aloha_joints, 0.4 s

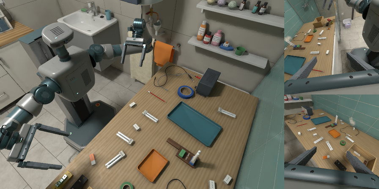R joints 30 82 20 123 -71 86 8, 467 -411 238, 62 43 -65, 57 -82 -1, 128. L joints 67 57 -10 130 -56 95 -8, 400 225 226, 17 -72 -68, -98 -10 -15, 128. Torso joints 461. Base. Camera 882 -460 884, -33 56 -76, 86 50 0
[1.174, 0.993, -0.167, 2.265, -0.983, 1.659, -0.135, 1.00, 0.525, 1.436, 0.350, 2.153, -1.240, 1.495, 0.138, 1.00, 0.461, 0.000, 0.000, 0.000]

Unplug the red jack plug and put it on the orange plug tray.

[1.173, 0.993, -0.167, 2.266, -0.984, 1.658, -0.134, 1.00, 0.525, 1.435, 0.350, 2.153, -1.241, 1.495, 0.138, 1.00, 0.461, 0.013, 0.000, 0.000]
